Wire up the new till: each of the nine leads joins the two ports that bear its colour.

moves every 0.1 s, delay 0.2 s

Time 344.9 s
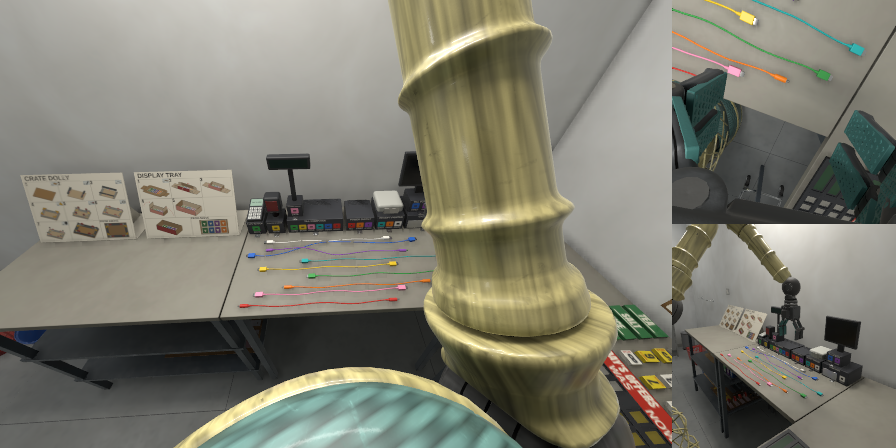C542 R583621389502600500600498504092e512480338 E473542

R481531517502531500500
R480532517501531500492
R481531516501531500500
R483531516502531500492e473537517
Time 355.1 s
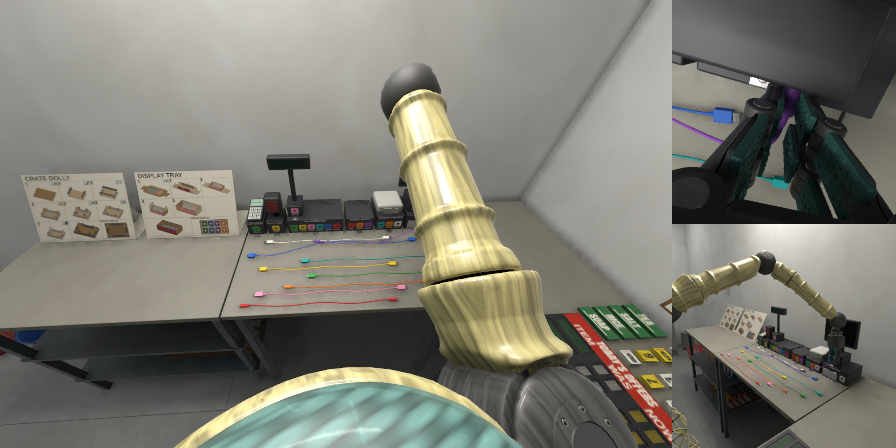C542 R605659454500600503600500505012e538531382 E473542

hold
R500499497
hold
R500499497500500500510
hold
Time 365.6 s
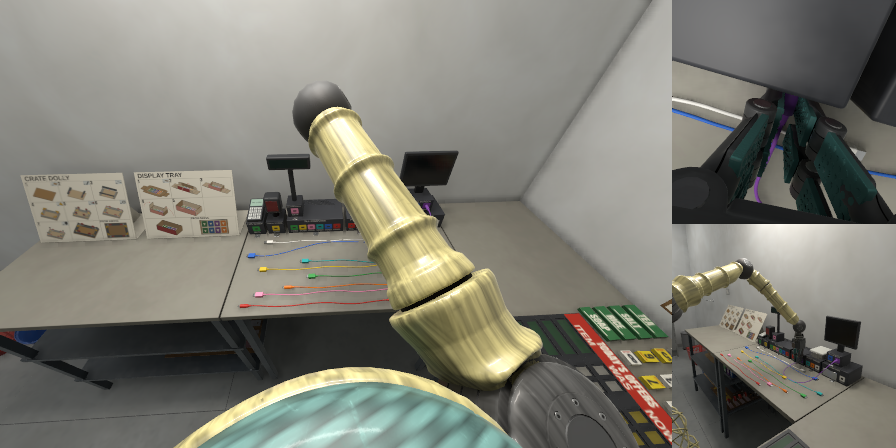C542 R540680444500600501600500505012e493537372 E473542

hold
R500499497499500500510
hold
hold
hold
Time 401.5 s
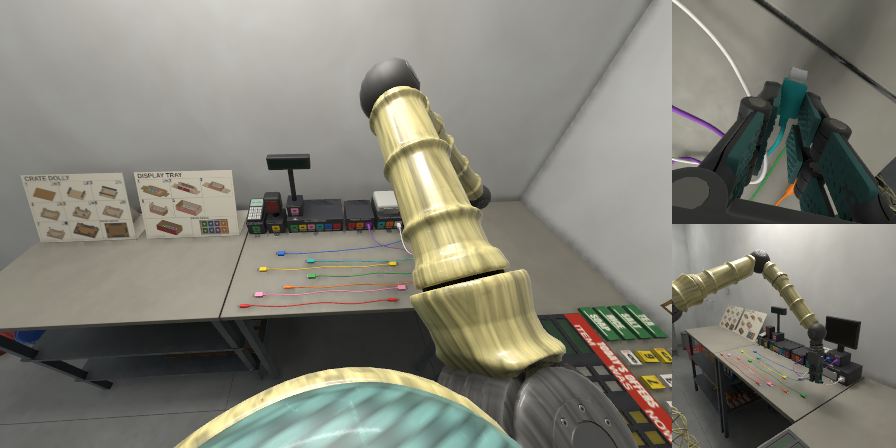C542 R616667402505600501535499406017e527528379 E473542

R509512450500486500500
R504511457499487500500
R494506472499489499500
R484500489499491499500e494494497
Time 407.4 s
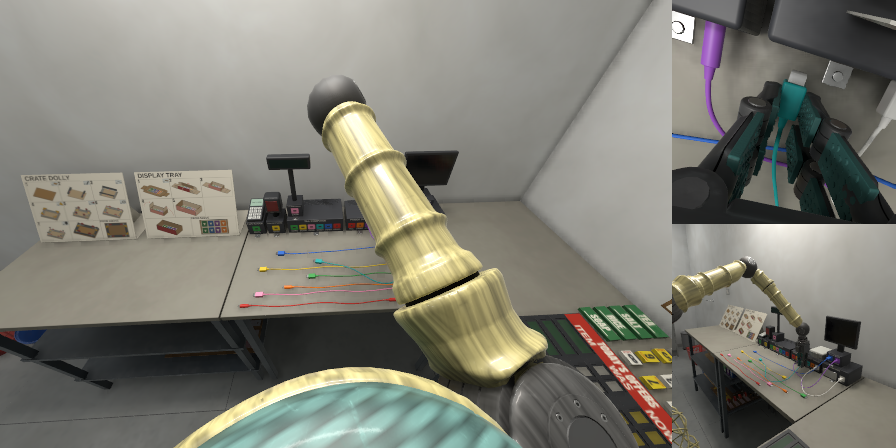C542 R555680439500600505600499505017e500535374 E473542

hold
R500499502
R500499505
R499500506
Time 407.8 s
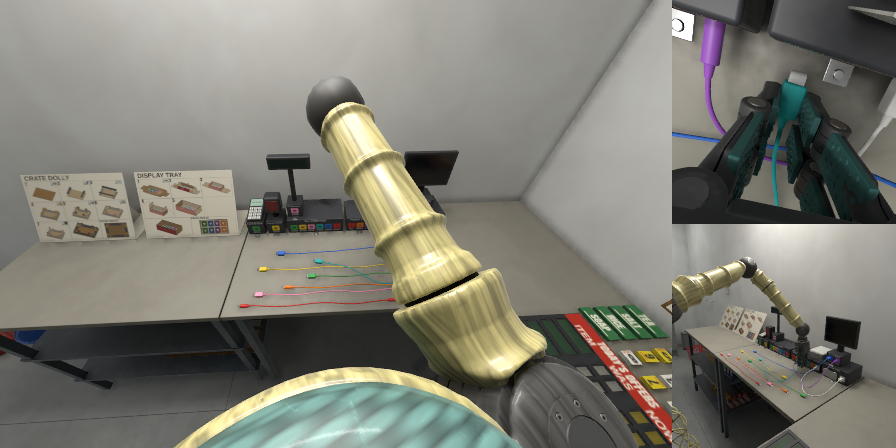C542 R555680439500600505600500505017e500535374 E473542

R499500507
R500500506
R500500504
R499500505
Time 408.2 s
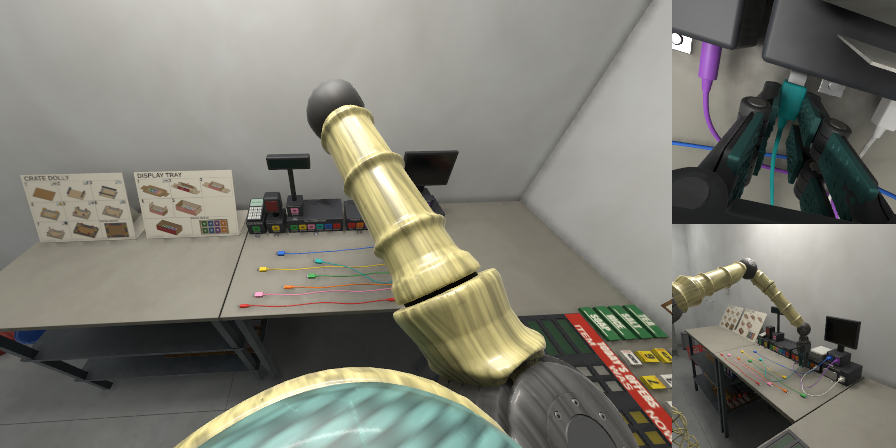C542 R555680442500600504600499505017e500537375 E473542

R499499506
R499498508
R499499510
R500499511
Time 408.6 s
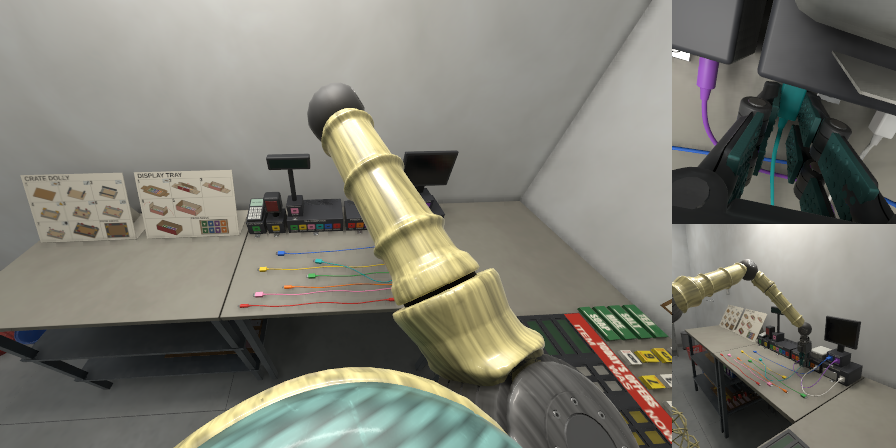C542 R555681444500600504600500505017e500538376 E473542

R500499512
hold
R500499507
R500499502e499497499
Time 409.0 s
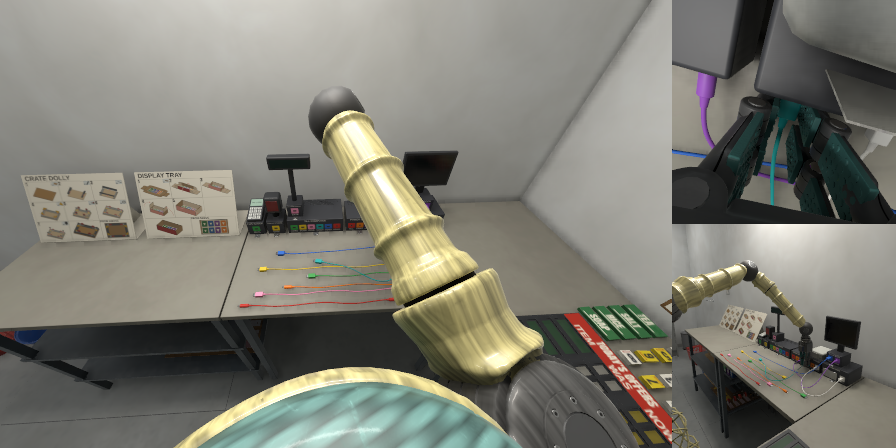C542 R555681446500600502600500505017e500540377 E473542

R500499498e499495498
R500499497e499496498
hold
hold
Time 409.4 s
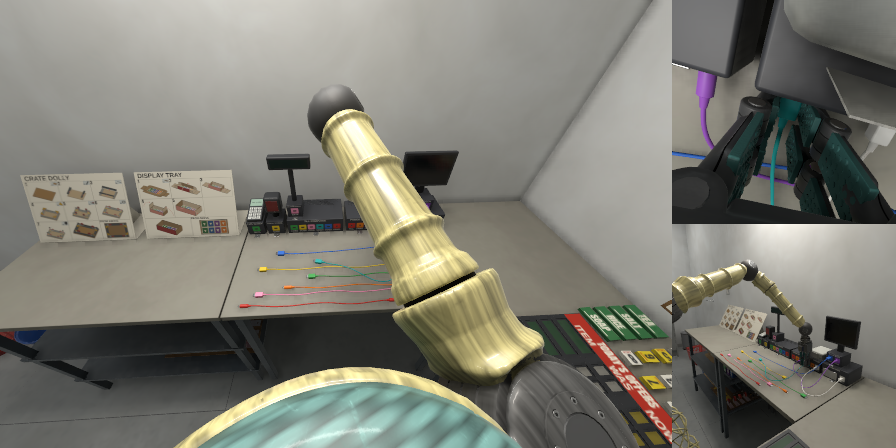C542 R555681445500600504600500505017e500539375 E473542

R500498497500500500510
hold
hold
hold
R499499499
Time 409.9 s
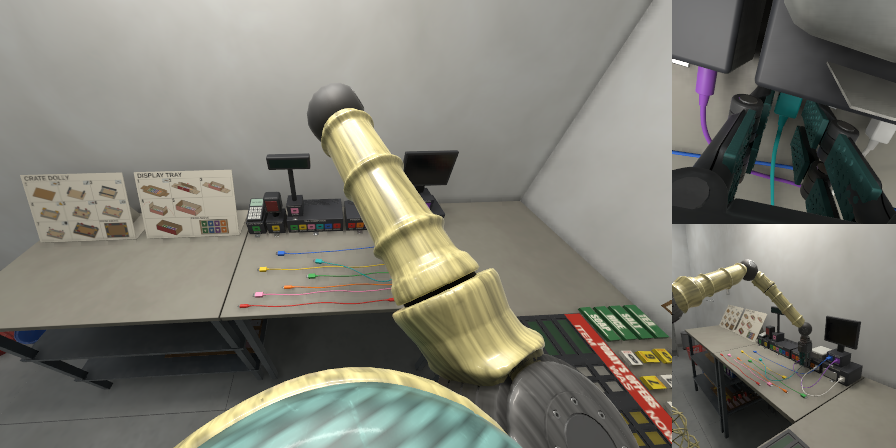C542 R555680444500600505600500505027e500538375 E473542

R500494493
R499487486
R491481479500497500500
R479479475500494500506e485474482
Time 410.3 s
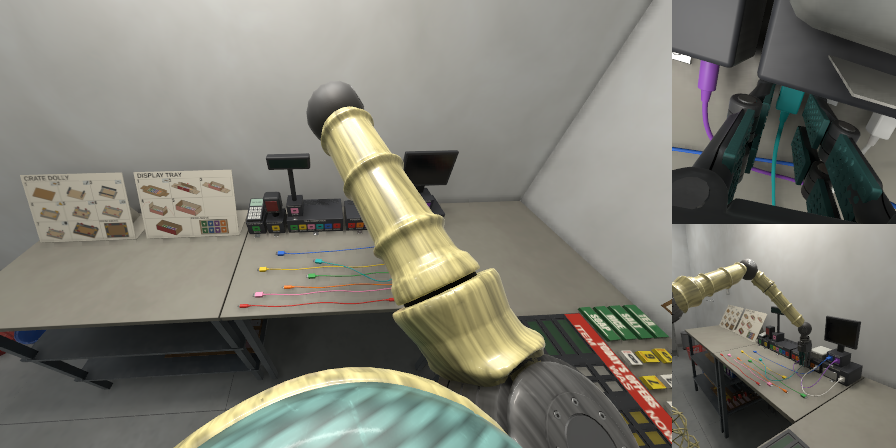C542 R555680443500600505600499505027e500537374 E473542

R462486479500488500500e477480480
R448495485499481500511e473487480
R441499488499478500500e473491481
R440500488499477500505e473492480
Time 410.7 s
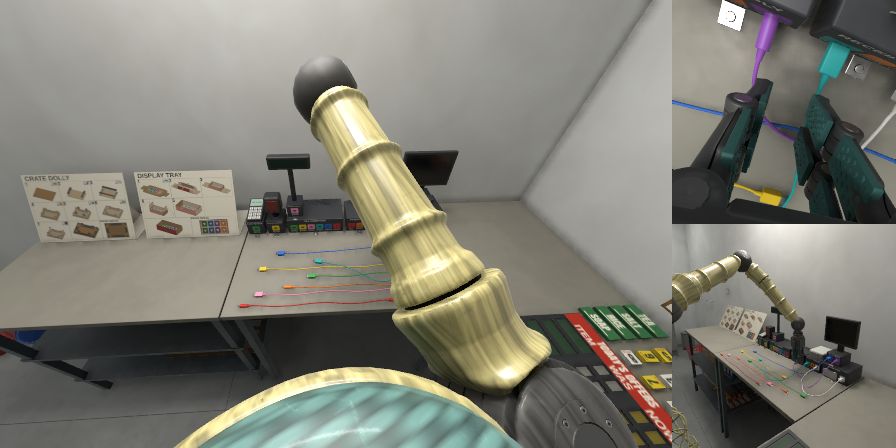C542 R543672433499600505598500519036e491525366 E473542

R441499488500478500500e475492480
R440499488500478500505e476493480
R440500488500477500500e476495480
R440500488500477500505e483493483
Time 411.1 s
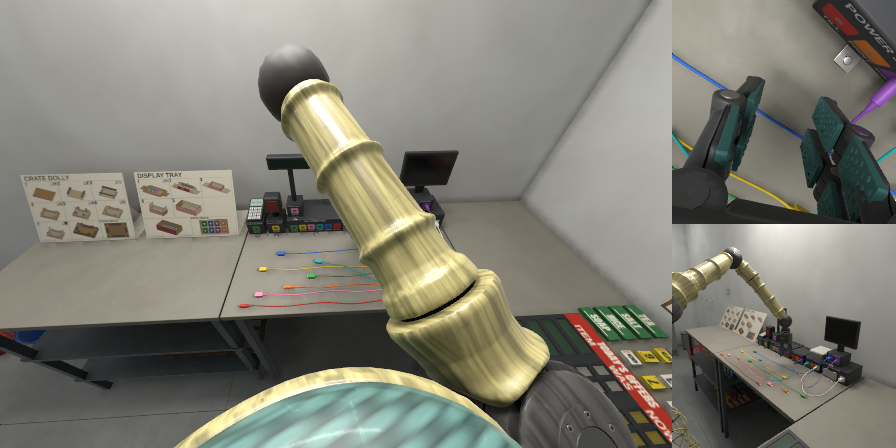C542 R517672428498600504586500551047e479522356 E473542

R440499488499478501500e496488489
R441499488499478501505e499488491
R442500488500478501500e499491493
R440499489500478501500e495494492
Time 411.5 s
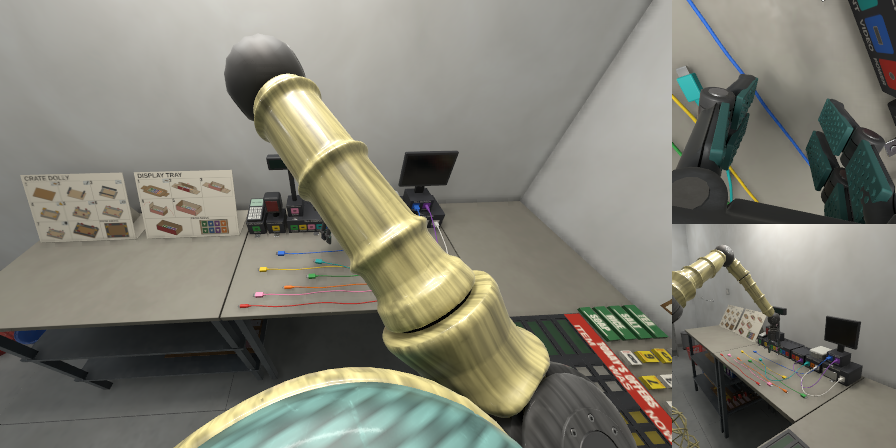C542 R490672423497600502563500578057e474518350 E473542

R439499488500478500500e495497493
R441500487500478500500e497499496
R447501489500480501500e497501498
R454503492500483501500e498504501
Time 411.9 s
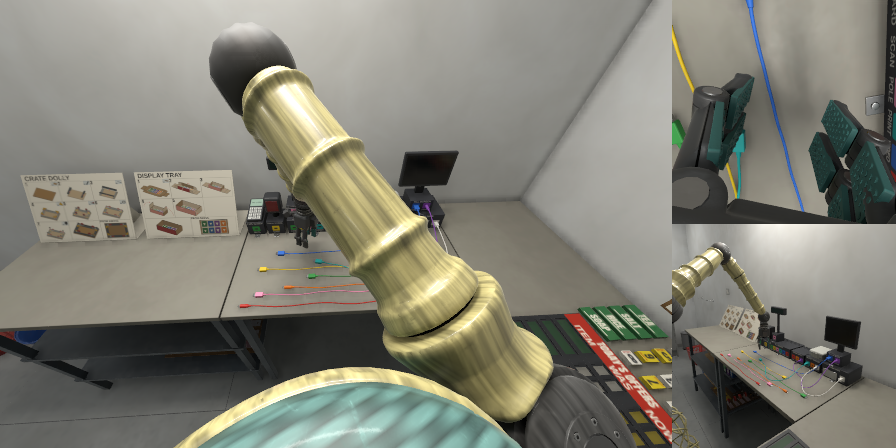C542 R467672418496600501537500593059e472517347 E473542

R469508494499487501500e503507508
R485512497499491501500e505508510
R496509499e503506507
R500503499500499500500e502501503
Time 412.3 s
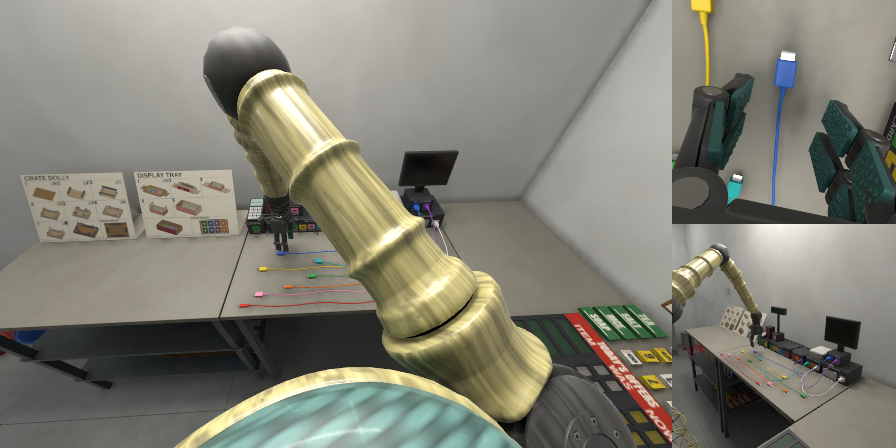C542 R447675414496600500510501600059e471520348 E473542

Re502499501
hold
R500501500500500501470
R500507501500498501500
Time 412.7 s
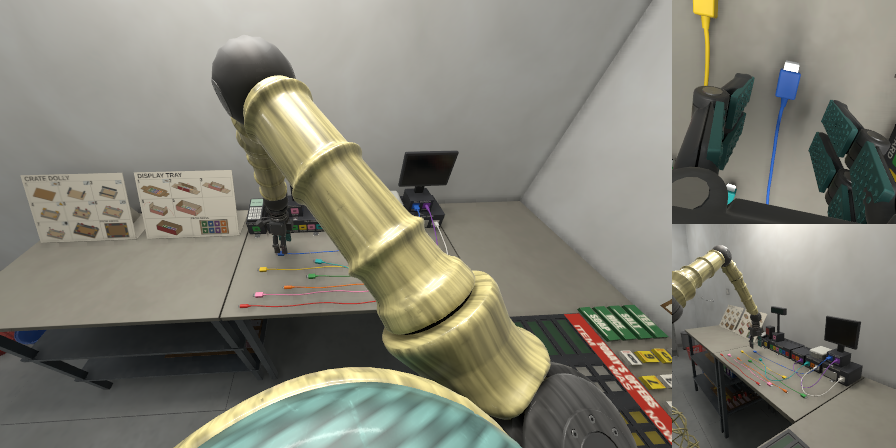C542 R446676414496600499507501600059e471520349 E473542

R500514500500496500500
R499521500500495500500
R499524500500495500500
R500520500
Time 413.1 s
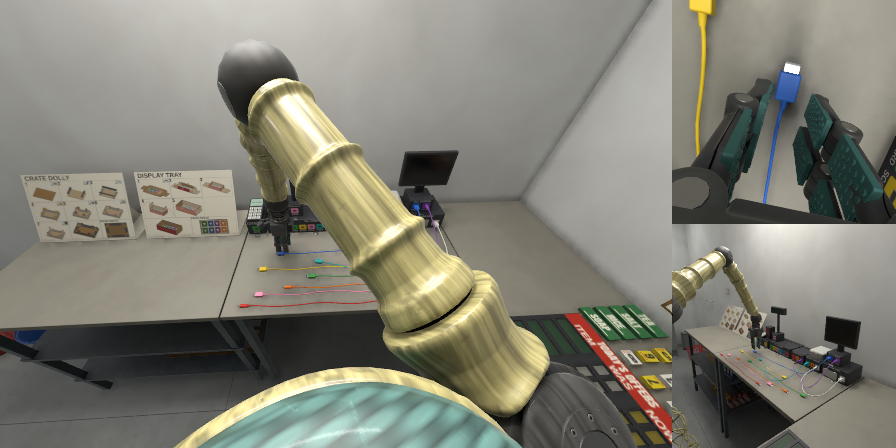C542 R446680414495600499503501600029e472524352 E473542

R501514499501499500500
R500506499
R500502499
hold
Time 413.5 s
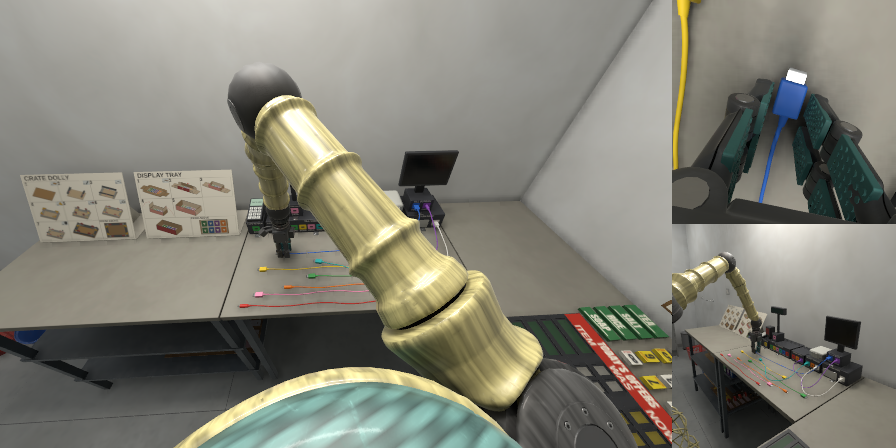C542 R446688414495600499499501600029e472528354 E473542

R500501500500500500471
hold
hold
hold
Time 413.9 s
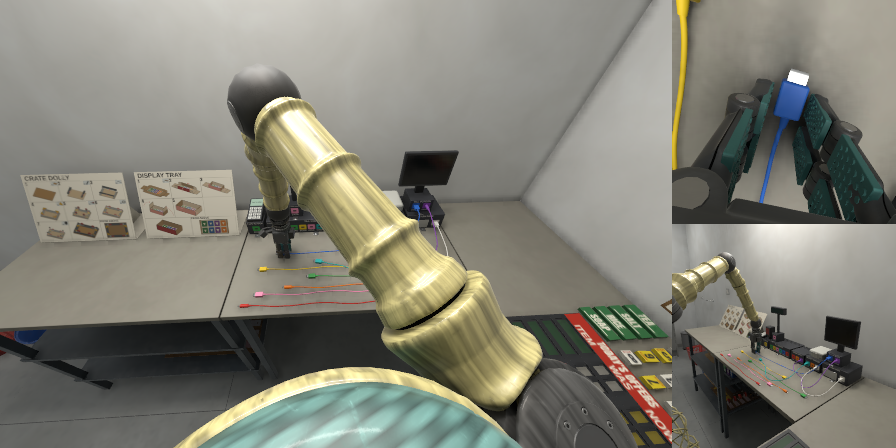C542 R446688414496600499499501600027e471528354 E473542

hold
hold
R500492500500501500500e498495496
R500482500500503500500e497487491
R500472500500511500500e495481485
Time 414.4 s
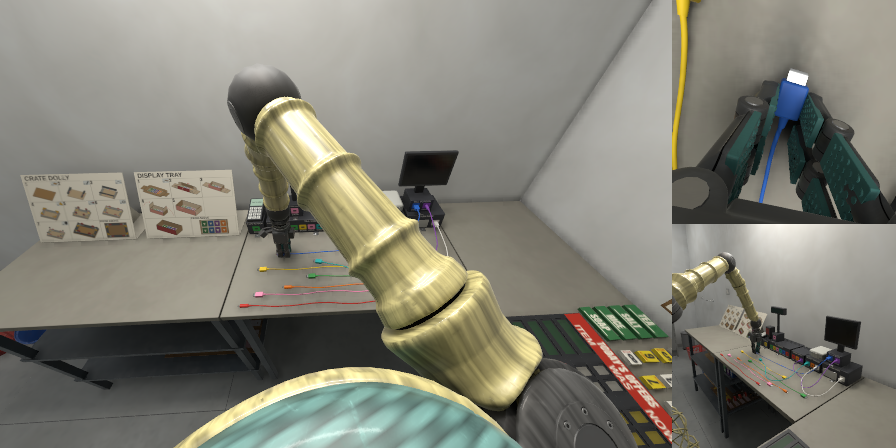C542 R446688414495600499499501600020e472528354 E473542

R501468500500518500500e493479481
R506472502500520500500
R514480504499520500500
R526489508499523500500
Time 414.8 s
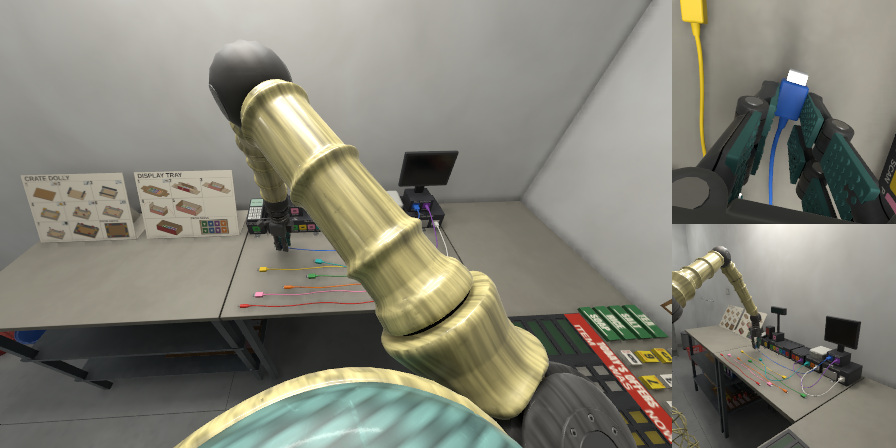C542 R446676415495600501519500598020e470521348 E473542

R537496512500526500500
R543499513500528500500e506500505
R545500515500530499500
R544500514500531499500
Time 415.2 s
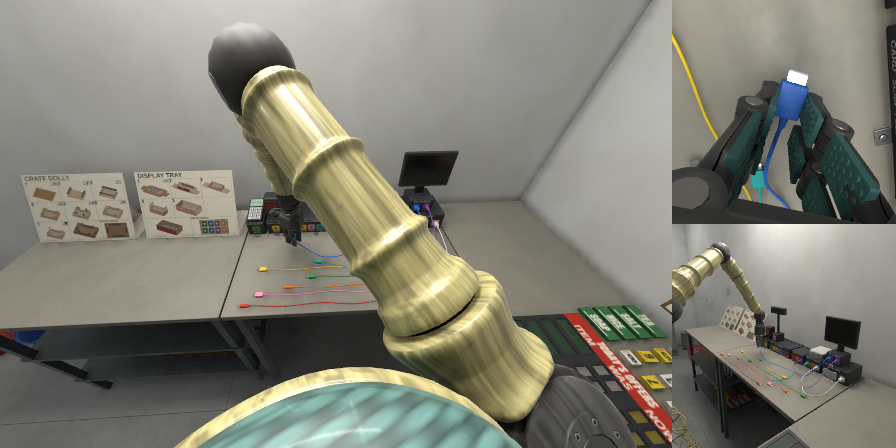C542 R462672419496600502558501582020e472517347 E473542

R544500514500530499500
R544500514500529499500
R542500513500528500500e505506508
R534501510501524500500
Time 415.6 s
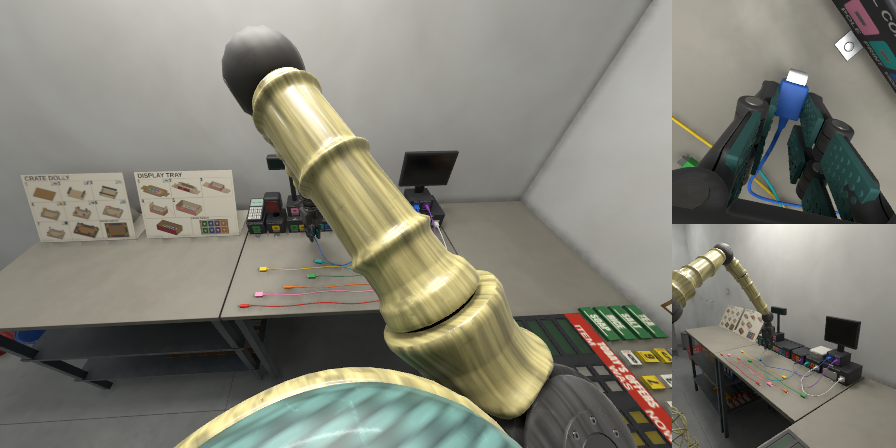C542 R479672425498600503586500551020e475518350 E473542

R525502508501519499500
R514510509500517499500
R504518512500515500500
R499520512500510500500
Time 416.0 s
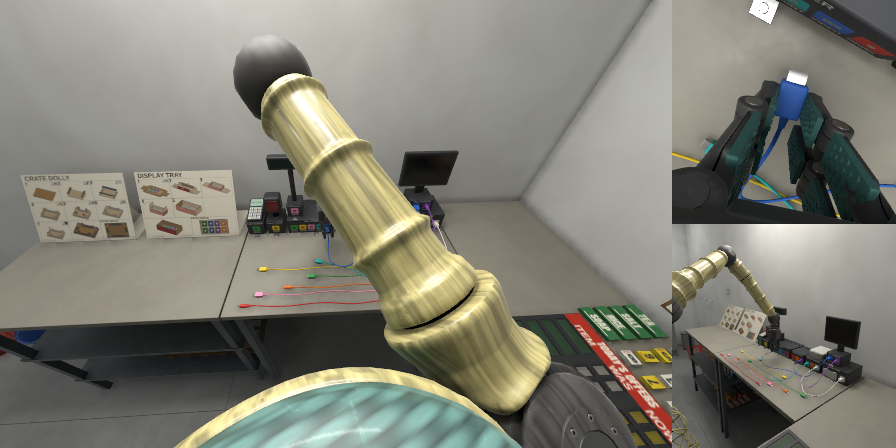C542 R493674430500600504599500515020e476522355 E473542

R499515509500505500500
R499507505
hold
hold
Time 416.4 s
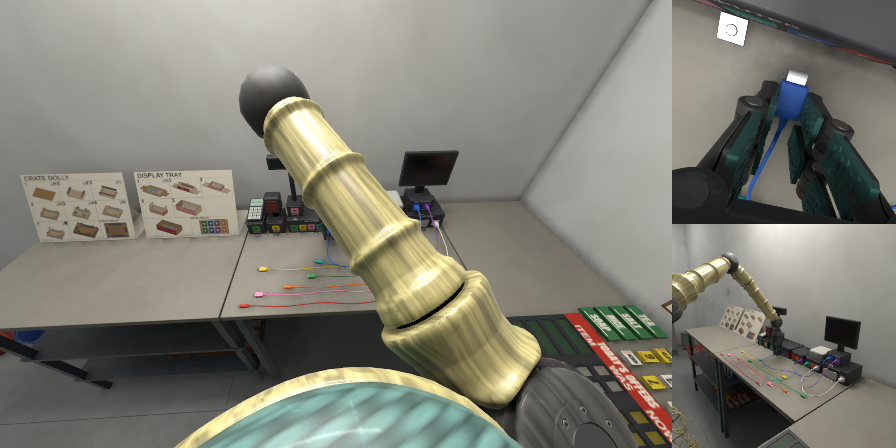C542 R493681434500600504600500505020e475529357 E473542

R500500499
R500500500
R499500504
R499500508500501500500
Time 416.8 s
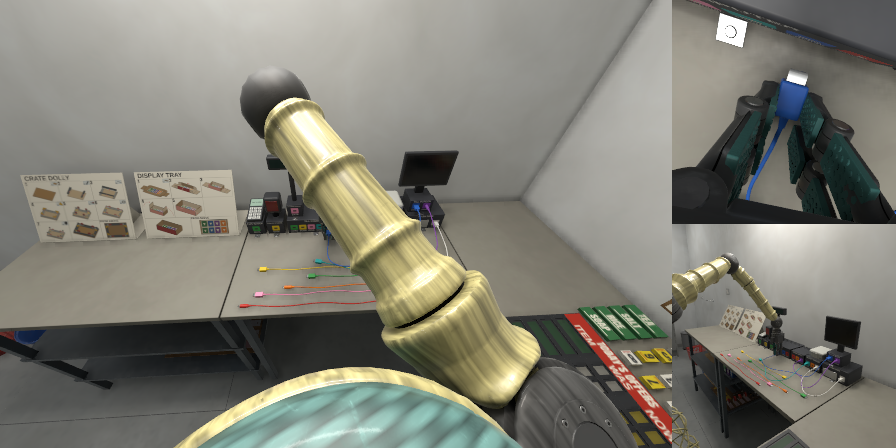C542 R493681434500600504600500506020e475530358 E473542

R499500510
R500500509e498507502
R500500507
R499499506
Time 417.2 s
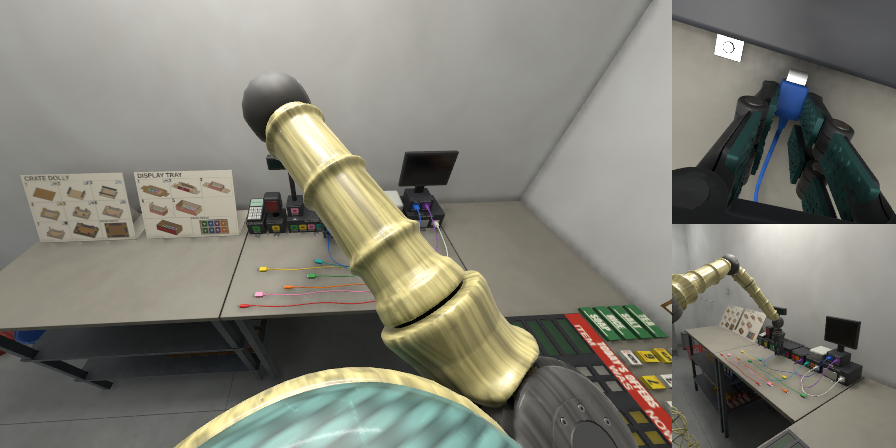C542 R493681438500600504600500505020e475531358 E473542

R499499506
R500499506
R500500507
R500500509
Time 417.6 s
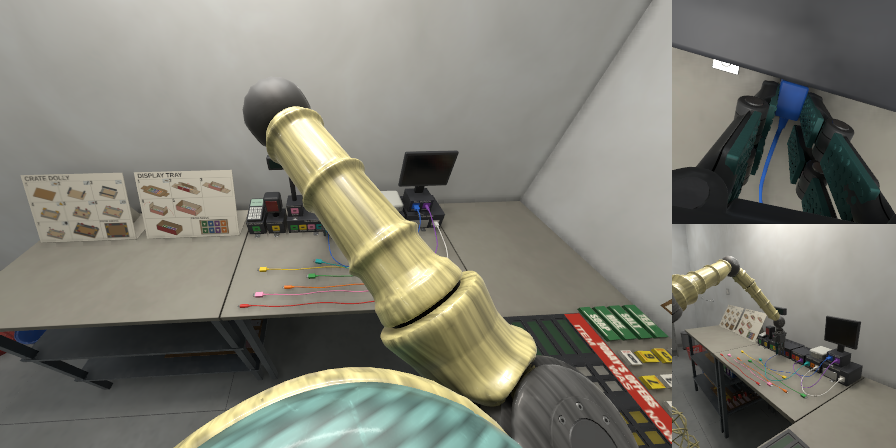C542 R492681440500600504600500505020e475533359 E473542

R499500510
R500500510
hold
R500500507
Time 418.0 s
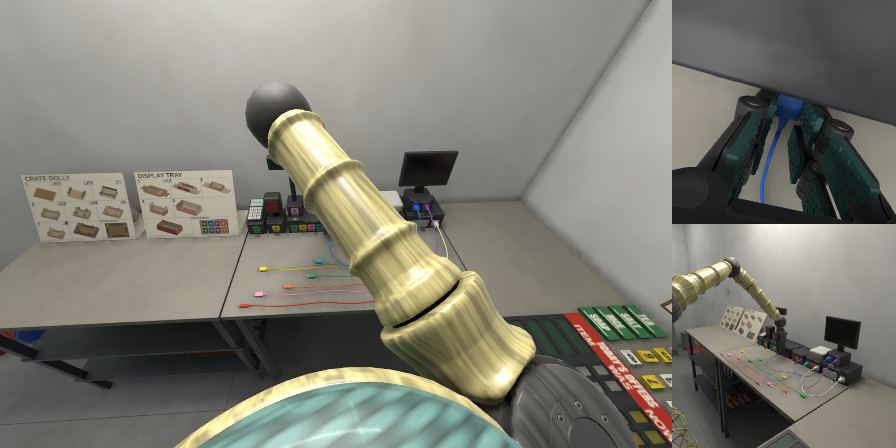C542 R492681443500600503600500505020e475535361 E473542

R500500503
R500500498
R500500497
hold
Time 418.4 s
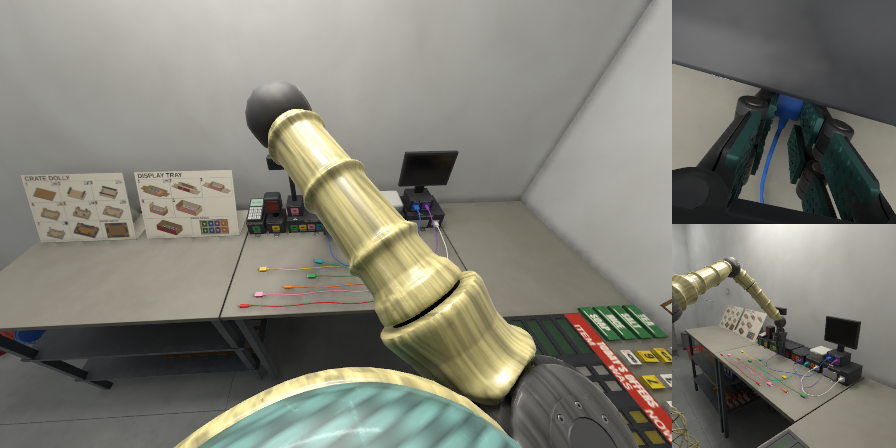C542 R492681442500600504600500505020e475534360 E473542

hold
R500500497500500500510
hold
hold
R500499500
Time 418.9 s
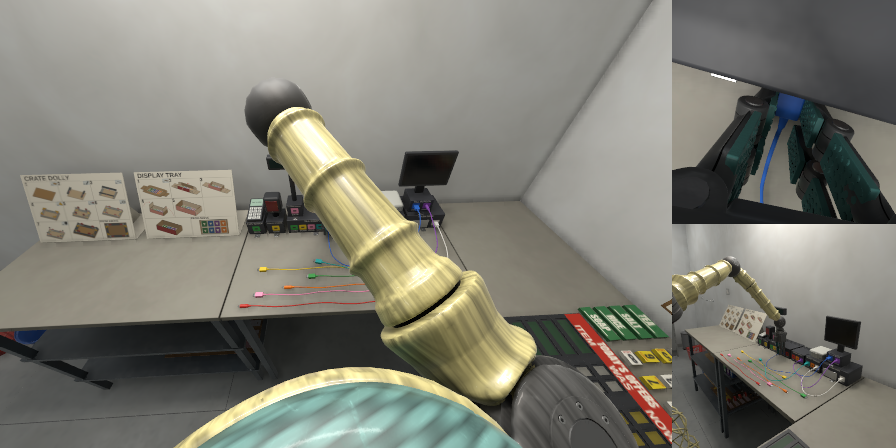C542 R492681441500600505600500505022e475534359 E473542

R500496497
R501490490
R500484482500498500500
R499482473500494500503e497476485
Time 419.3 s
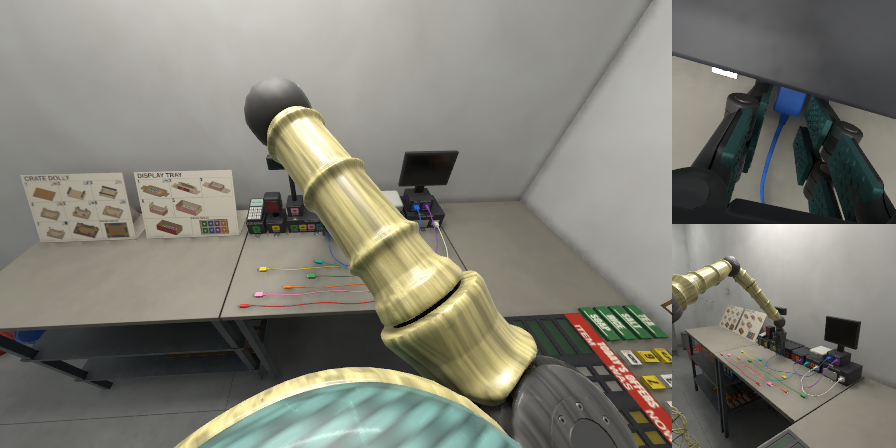C542 R492680440500600504600500505030e475533359 E473542

R498484470500487500509e501473485
R497490471499477500500e511473492
R496495472499471500507e518475498
R496499473500470500500e520478500
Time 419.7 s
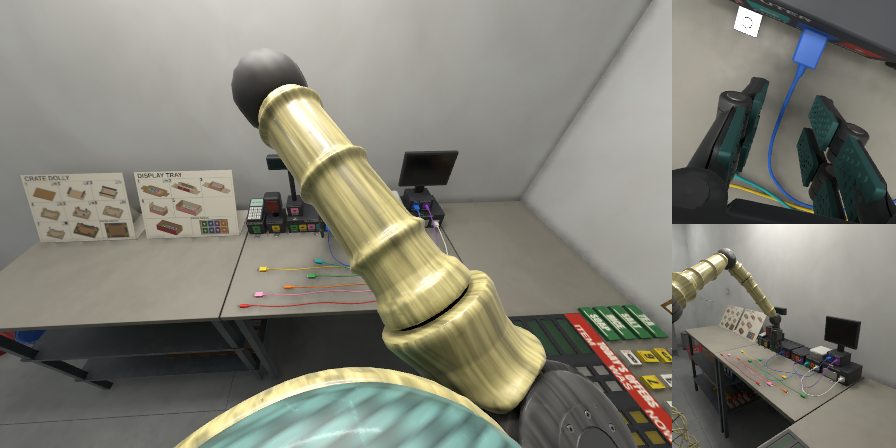C542 R492673431499600505599500515039e475522353 E473542

R495500472500470500507e521480501
R494499472499470499500e521482501
R494499472499469499506e521484502
R495500472500469500500e520486502
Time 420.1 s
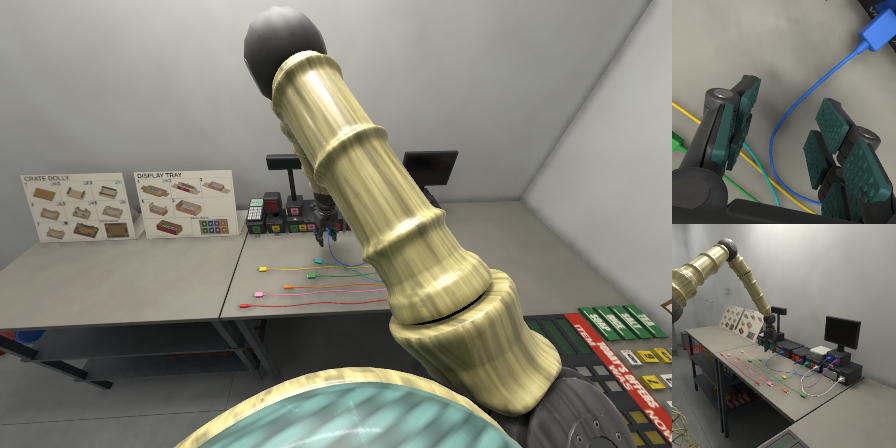C542 R490672416497600504579500561054e486510353 E473542

R496503475500472501500
R496506479499475500500
R497508485499480500500
R498509492499486500500
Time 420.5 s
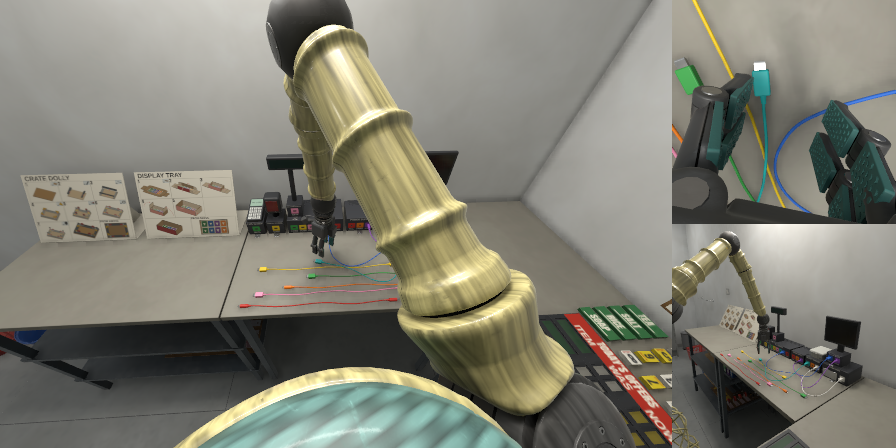C542 R488673406496600502548500588060e493506354 E473542

R499506497500491500500
R500503499
R500500499
hold
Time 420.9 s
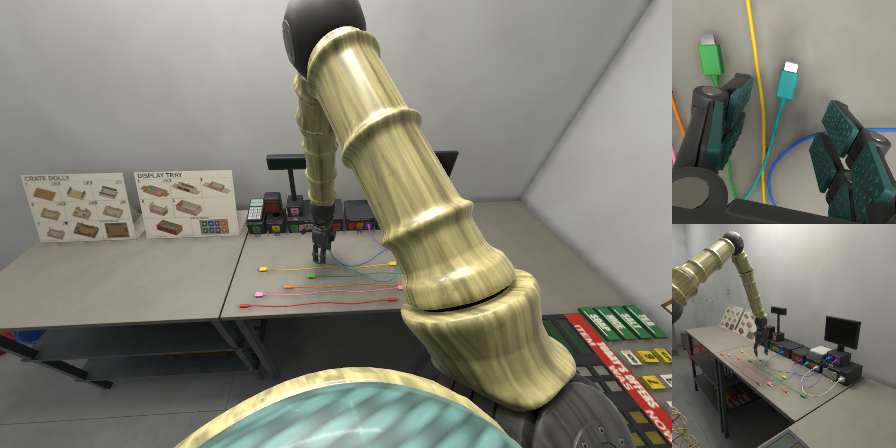C542 R487676402496600501526501597060e496507357 E473542

hold
R500507500500499500466
R499514500500498500500
R499519501500497500500
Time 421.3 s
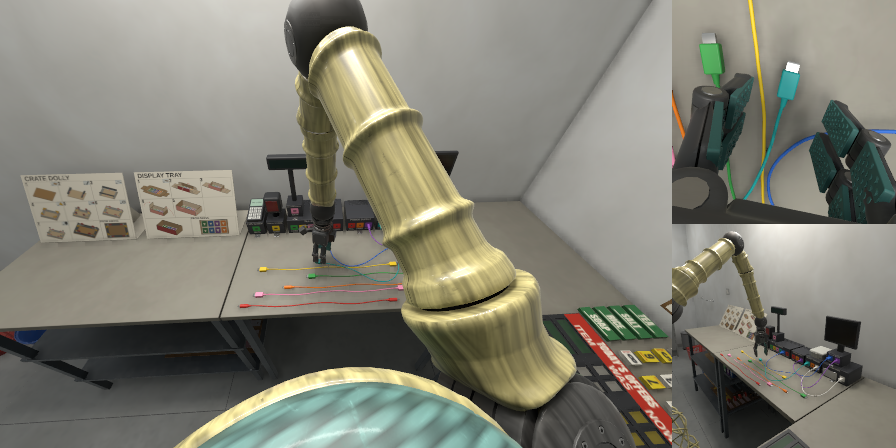C542 R487677402495600501525501597056e497507358 E473542

R500521501500496500500
R500518499
R500512499
R500506500
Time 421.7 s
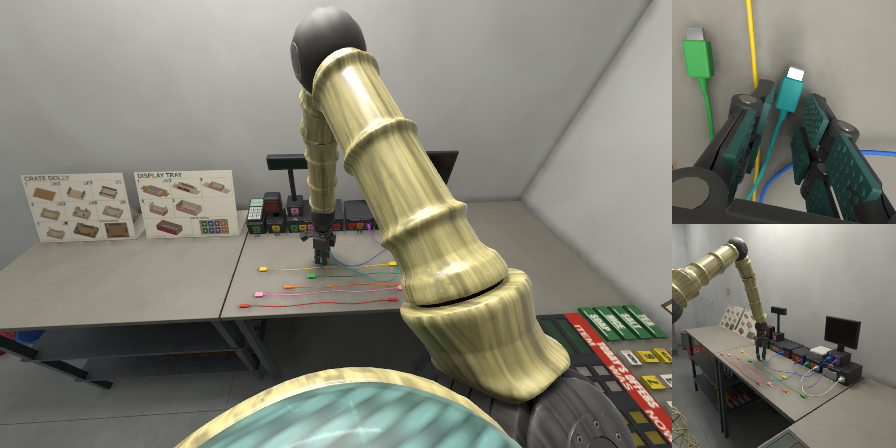C542 R487686402495600500521501598026e497514362 E473542

hold
hold
R500500500500500500474
hold
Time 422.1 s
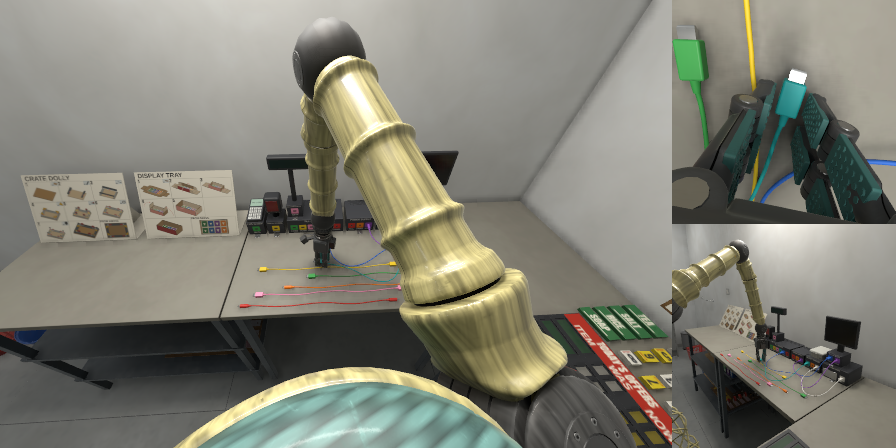C542 R487687402495600500521501598026e497516364 E473542

hold
hold
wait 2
R500492499500501500500
R500482499500504500500
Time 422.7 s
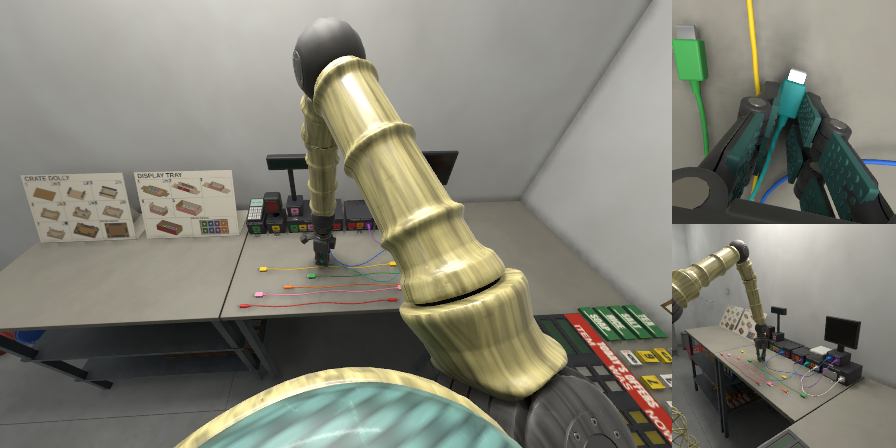C542 R487687402495600500521501598017e498516363 E473542

R500475500500513500500e490481482
R499473500500521500500
R498476504500523500500
R498481510500523500500
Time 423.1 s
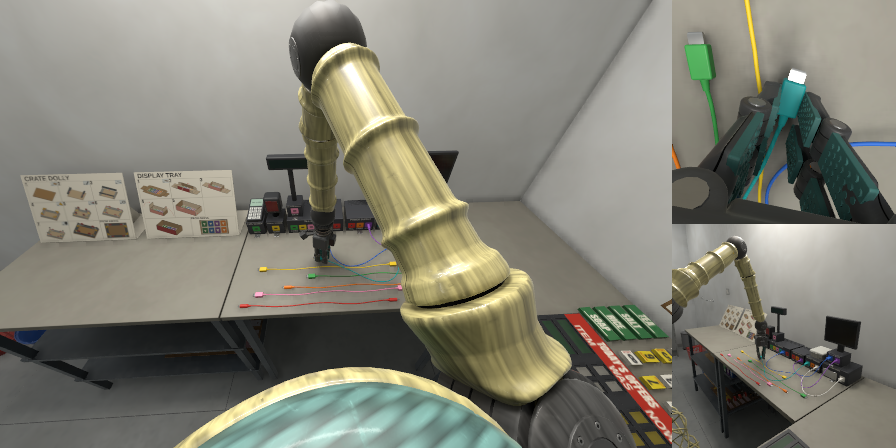C542 R487681402495600501530501595017e496510359 E473542

R498488521500525500500
R496495529500527499500
R494499533500529500500e467521493
R494500534500531500500e468524495
